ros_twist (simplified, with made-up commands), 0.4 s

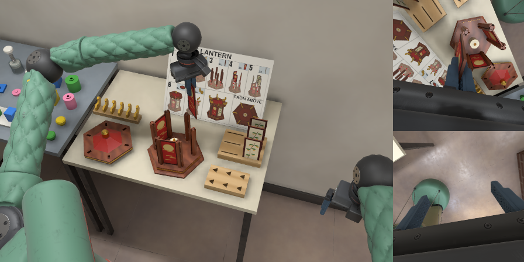R 510 -537 340, 0 0 -100, 0 -100 0, 110. L 726 46 326, -4 -6 -100, -82 57 0, 3. Base. Camera -48 -439 1236, 54 33 -78, 50 -87 -2

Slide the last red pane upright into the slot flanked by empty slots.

right_twist: {linear: {x: 0.001, y: -0.001, z: -0.001}, angular: {x: 0.00, y: 0.00, z: 0.00}}
right_gripper: {position: 0.110}
left_twist: {linear: {x: -0.012, y: 0.014, z: -0.064}, angular: {x: -0.02, y: 0.02, z: -0.29}}
left_gripper: {position: 0.000}
cmd_vel: {linear: {x: 0.000, y: 0.000}, angular: {z: 0.000}}
